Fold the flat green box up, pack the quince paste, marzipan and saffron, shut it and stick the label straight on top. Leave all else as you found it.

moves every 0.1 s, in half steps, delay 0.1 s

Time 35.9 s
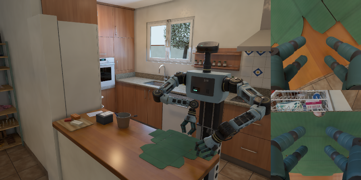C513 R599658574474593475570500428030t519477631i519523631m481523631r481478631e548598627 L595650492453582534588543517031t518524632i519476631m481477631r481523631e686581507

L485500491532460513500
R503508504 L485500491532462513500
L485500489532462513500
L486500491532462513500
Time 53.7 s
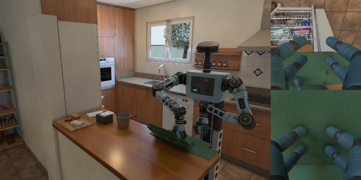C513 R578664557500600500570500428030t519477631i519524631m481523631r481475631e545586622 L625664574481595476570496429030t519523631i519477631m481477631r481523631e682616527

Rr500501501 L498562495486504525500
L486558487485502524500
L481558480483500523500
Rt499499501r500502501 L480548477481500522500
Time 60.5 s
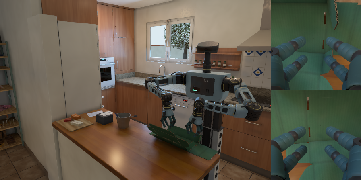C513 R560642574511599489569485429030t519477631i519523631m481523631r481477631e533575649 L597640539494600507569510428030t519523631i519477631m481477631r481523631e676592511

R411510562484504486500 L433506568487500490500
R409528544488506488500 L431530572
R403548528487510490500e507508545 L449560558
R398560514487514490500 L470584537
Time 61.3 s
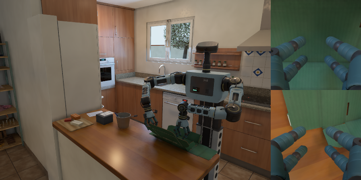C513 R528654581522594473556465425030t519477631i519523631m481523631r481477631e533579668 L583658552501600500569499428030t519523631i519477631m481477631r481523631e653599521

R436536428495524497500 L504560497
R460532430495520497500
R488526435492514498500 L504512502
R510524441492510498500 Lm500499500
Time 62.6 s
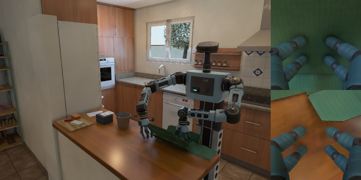C513 R523662567520591464545459421030t519477631i519523631m481523631r481477631e534585655 L583664552500600500569500428030t519523631i519477631m481477631r481523631e653602523

R545492536495480496500
R547490535494470495500
R557492538494464495500
R568490543494466495500i500498500 Lt500498501
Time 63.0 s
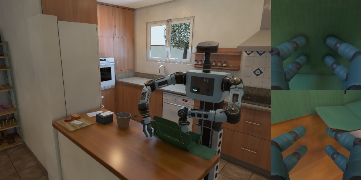C513 R529660572525590464552456427031t519477631i519524631m481523631r481477631e534584660 L583664552500600500569500428030t519524631i519477631m481478631r481523631e653602523

R579490548495472496500i500499501
R583494545497482496500i500499501 Lr500499501
R585496535 Lm500498500
R582498514 Lr500499500
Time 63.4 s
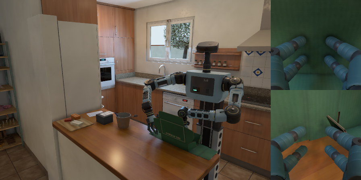C513 R542659579532588466561453436029t519477631i519522631m481523631r481477631e534584669 L583664552500600500569500428030t518523632i519477631m481477631r481523631e653602523

R578498490e498498490 Lm500498500r500500499
R576500460i500501500 Lt500498500i500501500m500501500
R574500435 Lm500501500
R569500418 Lt500498499
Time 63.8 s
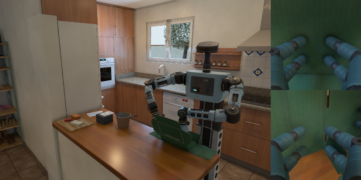C513 R554659576532588466561453436029t519477631i519522631m481523631r481477631e534584666 L583664552501600500569499428030t518523632i519477631m481476631r481523631e653602523

R559498415
R541498435 Lm500502500
R520498467
R493498510
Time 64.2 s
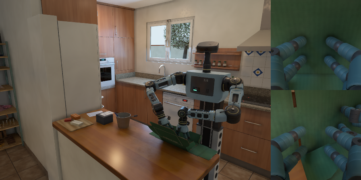C513 R562659565533588467561453436029t519477631i519523631m481522631r481477631e534586656 L583664552500600500569500428030t518523631i519477631m481476631r481523631e653602523

R472500546
R453500577m500501501
R442500592m500501501 Lm500502500
R444498587e502476576
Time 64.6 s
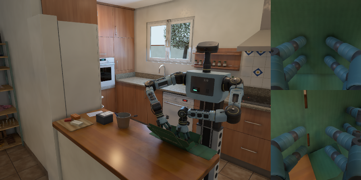C513 R556659574532588466561453436029t519477631i519523631m481523631r481477631e534585665 L583664552500600500569500428030t518523631i519477631m481476631r481523631e653602523

R456490570 Lm500502500
R474476556m500499500 Lm500502500
R490460550 Lm500502500
R504446548 Lt501498500
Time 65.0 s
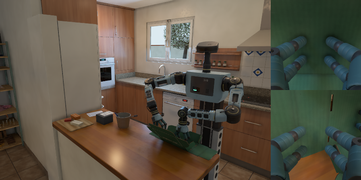C513 R550656584533588466561453436029t519477631i519523631m481523632r481477631e535581675 L583664552500600500569500428029t518523631i519477631m481476631r481523631e653602523

R513438548
R524444549 Lm500503500
R536456550 Li500499500
R555474561
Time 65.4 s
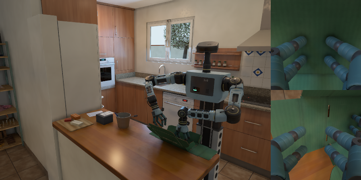C513 R552648591532588466561453436029t519477631i519523631m481523632r481477631e536577682 L583664552500600500569500428029t519523631i519478631m481477631r481523631e653602523

R571484571 Lt500498501
R586492580
R591496584
R583504574503496495500
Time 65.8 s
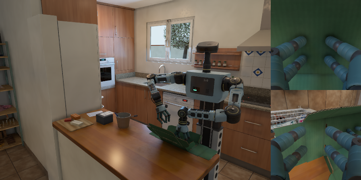C513 R564646604532588466561453436029t519477631i519523631m481523632r481477631e542573695 L583664552500600500569500428029t519522631i519477631m481477631r481523631e653602523

R567512560502496490500
R551526542 Lt500499500
R539542529
R527568522501500503500
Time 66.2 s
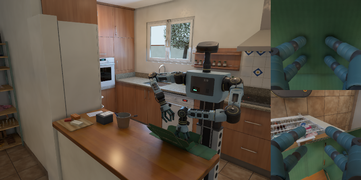C513 R572648612536587467560451437029t519477631i519523631m481523632r481477631e545572700 L583664552500600500569500428029t519522631i519477631m481477631r481523631e653602523

R518584517499502506500
R510570511498502508500
hold
R503516504
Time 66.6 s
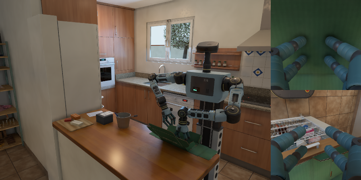C513 R575660614533588466561453437029t519477631i519523631m481523632r481477631e545575699 L583664552500600500569500428029t519523631i519477631m481477631r481523631e653602523

Lt500499500
hold
R503500499 Lt499500500
R500500496
R486500482
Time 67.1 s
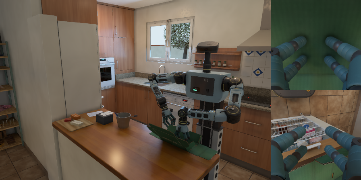C513 R575660615533588466561453437029t519477631i519523631m481523632r481477631e545575699 L583664552500600500569500428029t519523631i519477631m481477631r481523631e653602523

R470500466
R450494446 Lt500500501m500501500
R435490430e468510445
R427490415m500500499e465516433 Li500499501
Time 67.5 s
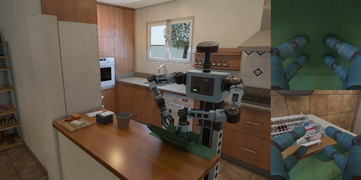C513 R570660610533588466561453437029t519477631i519523631m481523632r481477631e543576696 L583664552500600500569500428029t518523631i519477631m481478631r481523631e653602523

R429492407e465518424
R443496409e470522427
R462496416m500501500e476520429
R489498424e480518433
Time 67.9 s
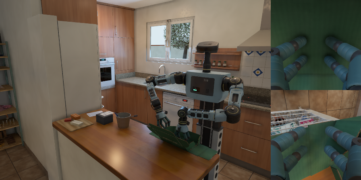C513 R559659596533588466561453437029t519477631i519523631m481522631r481477631e538579685 L583664552500600500569500428029t518523631i519477631m481478631r481523631e653602523

R512498426
R541500426
R563500426i500501500 Lm500500499
R579498431 Lt501500500
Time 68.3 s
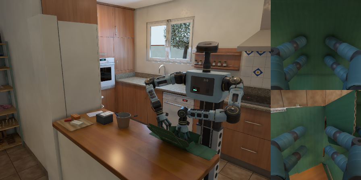C513 R562659583533588466561453437029t519477631i519522631m481523631r481477631e535583672 L583664552500600500569500428029t518523631i519477631m481478631r481523631e653602523

R581498441 Lm500499500
R562498461i500502500
R535500481
R495500506i500503500 Lt500501500
